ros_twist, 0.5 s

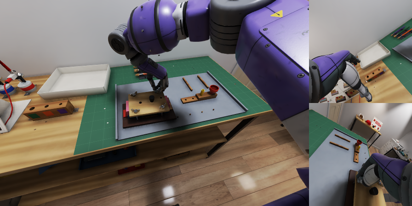R 542 -119 104, 1 0 -100, -36 -93 0, 0, tips 11 39 124, 20 48 123, 4 62 125, -12 48 120. L 478 353 327, 0 0 -100, -100 0 0, 96, tips 15 12 123, 21 -106 124, 4 -106 125, -13 -107 122. Base. Head -14 48. Camera 178 -18 420, 65 -16 -74, -24 -97 0

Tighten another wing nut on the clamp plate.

right_twist: {linear: {x: -0.001, y: 0.001, z: -0.001}, angular: {x: 0.00, y: 0.00, z: -0.05}}
right_gripper: {position: 0.000}
right_thumb: {thumb_x: -0.022, thumb_y: -0.061, thumb_z: 0.034}
right_index: {index_x: 0.001, index_y: 0.016, index_z: 0.008}
right_middle: {middle_x: 0.001, middle_y: 0.020, middle_z: 0.006}
right_ring: {ring_x: 0.000, ring_y: 0.000, ring_z: 0.000}
left_twist: {linear: {x: 0.000, y: 0.000, z: 0.000}, angular: {x: 0.00, y: 0.00, z: 0.00}}
left_gripper: {position: 0.096}
left_thumb: {thumb_x: 0.000, thumb_y: 0.000, thumb_z: 0.000}
left_index: {index_x: 0.000, index_y: 0.000, index_z: 0.000}
left_middle: {middle_x: 0.000, middle_y: 0.000, middle_z: 0.000}
left_ring: {ring_x: 0.000, ring_y: 0.000, ring_z: 0.000}
cmd_vel: {linear: {x: 0.000, y: 0.000}, angular: {z: 0.000}}
head: {pan: 0.00, tilt: 0.00}
